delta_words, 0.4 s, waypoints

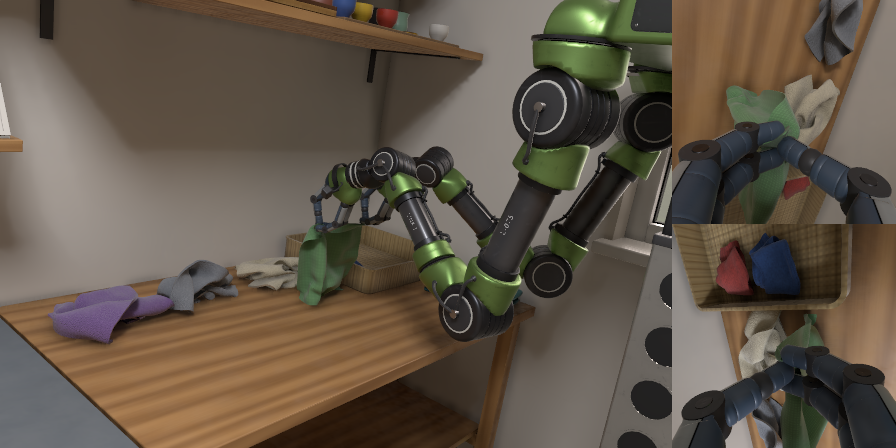R 119 328 1467, -35 88 33, 64 48 -60, 0, tips 0 -1 140, 12 6 144, -12 2 143. L 8 326 1345, -36 88 32, -74 -48 48, 0, tips 0 4 140, 12 -8 144, -12 -6 144. Base. Camera 533, 3 23 97, 99 -13 0

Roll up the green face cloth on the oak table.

R right 35 down 46 near 32 tipnear 3 tipright 3t500513492i500485493m500488494 L right 35 down 46 near 32 tipnear 3 cw 1 tipright 3t500487493i500514494m500512494 B500500500
